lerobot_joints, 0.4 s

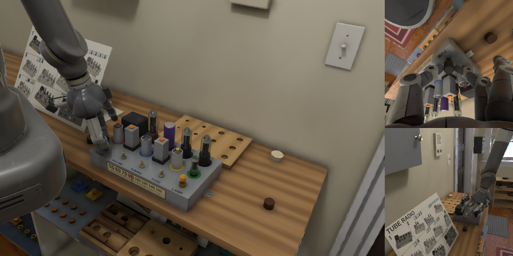R joints -72 40 -24 133 11 5 -22, 370 263 92, 25 -7 -97, 45 89 5, 24, tips 0 -25 175, 30 106 171, 0 23 178, -30 99 174. Torso joints 884. Base. Camera 53 -463 610, 57 63 -52, 77 -63 7
{"j1.pos": -72.2, "j2.pos": 40.2, "j3.pos": -23.8, "j4.pos": 133.0, "j5.pos": 11.1, "j6.pos": 4.7, "j7.pos": -21.7, "grip.pos": 16, "thumb_x.pos": 0.0, "thumb_y.pos": -24.6, "thumb_z.pos": 175.5, "index_x.pos": 30.3, "index_y.pos": 106.2, "index_z.pos": 170.9, "middle_x.pos": 0.0, "middle_y.pos": 22.5, "middle_z.pos": 178.0, "ring_x.pos": -30.3, "ring_y.pos": 98.5, "ring_z.pos": 174.0, "t1.pos": 883.7, "forward.pos": 0.0, "left.pos": 0.0, "turn_left.pos": 0.0}

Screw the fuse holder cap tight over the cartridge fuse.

{"j1.pos": -59.3, "j2.pos": 37.1, "j3.pos": -14.8, "j4.pos": 138.0, "j5.pos": -6.1, "j6.pos": -8.5, "j7.pos": -37.8, "grip.pos": 18, "thumb_x.pos": 0.0, "thumb_y.pos": -26.6, "thumb_z.pos": 175.5, "index_x.pos": 30.3, "index_y.pos": 113.8, "index_z.pos": 166.6, "middle_x.pos": 0.0, "middle_y.pos": 24.5, "middle_z.pos": 178.0, "ring_x.pos": -30.3, "ring_y.pos": 109.2, "ring_z.pos": 168.4, "t1.pos": 883.7, "forward.pos": 0.0, "left.pos": 0.0, "turn_left.pos": 0.0}
